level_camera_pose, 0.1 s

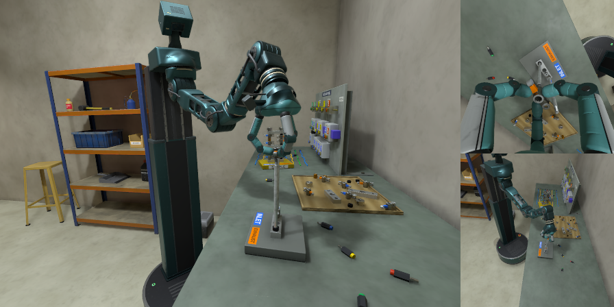R 106 112 492, 2 100 -3, -20 4 98, 19, tips 0 -18 136, 15 9 136, -15 9 136. Base. Camera 342, -1 20 98, 100 3 0
R527528373502600497480504598019t500500500i500500500m500500500 B500500500

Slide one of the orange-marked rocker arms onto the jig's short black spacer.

R527529373502600497480504598015t500501500i497497497m502501499
